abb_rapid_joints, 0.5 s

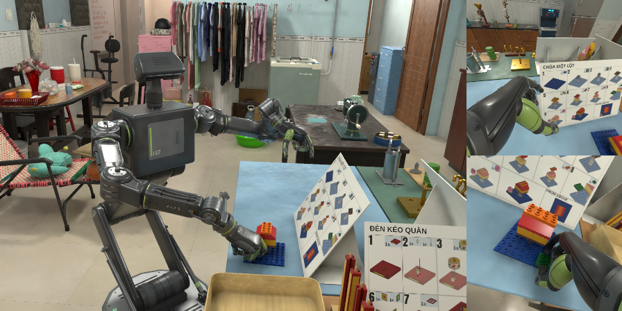R joints 80 24 -93 66 98 -41 2, 608 -35 12, -14 22 -97, 80 61 2, 16, tips 17 25 107, 18 67 108, 6 45 62, -10 43 56, -22 42 51. L joints 50 65 -23 126 49 -92 102, 499 315 247, 49 -41 -77, -64 -77 0, 54, tips 15 0 124, 15 -94 125, 6 -43 74, -10 -40 66, -22 -40 59. Torso joints 344. Base. Camera 1383 -833 739, -69 64 -33, 67 74 3
T_ROB_R: MoveAbsJ [79.7,24.3,-92.6,65.6,97.9,-40.8,2.4], vmax, fine, tool0;
T_ROB_R: g_MoveTo 15.8;
T_ROB_R: Set_thumb [17.2,25.1,107.2];
T_ROB_R: Set_index [18.5,66.7,108.5];
T_ROB_R: Set_middle [6.3,45.3,62.4];
T_ROB_R: Set_ring [-10.1,43.4,55.7];
T_ROB_R: Set_little [-21.8,41.7,51.0];
T_ROB_L: MoveAbsJ [50.4,64.6,-23.0,125.8,49.5,-92.0,102.1], vmax, fine, tool0;
T_ROB_L: g_MoveTo 54.3;
T_ROB_L: Set_thumb [15.3,0.5,124.4];
T_ROB_L: Set_index [15.0,-94.2,125.2];
T_ROB_L: Set_middle [6.2,-43.4,74.3];
T_ROB_L: Set_ring [-10.0,-40.4,65.8];
T_ROB_L: Set_little [-21.6,-39.5,59.2];
Set_torso [344.3];
Set_base [0.0,0.0,0.0];

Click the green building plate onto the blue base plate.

T_ROB_R: MoveAbsJ [79.0,24.0,-92.2,64.6,98.2,-40.7,1.3], vmax, fine, tool0;
T_ROB_R: g_MoveTo 0.5;
T_ROB_R: Set_thumb [18.1,39.9,100.9];
T_ROB_R: Set_index [20.3,51.8,101.0];
T_ROB_R: Set_middle [6.3,44.9,62.7];
T_ROB_R: Set_ring [-10.4,42.8,55.8];
T_ROB_R: Set_little [-21.0,41.0,51.8];
T_ROB_L: MoveAbsJ [50.5,64.4,-23.1,125.6,49.3,-91.9,102.0], vmax, fine, tool0;
T_ROB_L: Set_thumb [15.1,0.4,124.3];
T_ROB_L: Set_middle [6.2,-43.2,73.6];
T_ROB_L: Set_ring [-10.0,-40.6,65.7];
T_ROB_L: Set_little [-21.0,-39.6,58.7];
Set_base [0.0,-0.2,0.0];
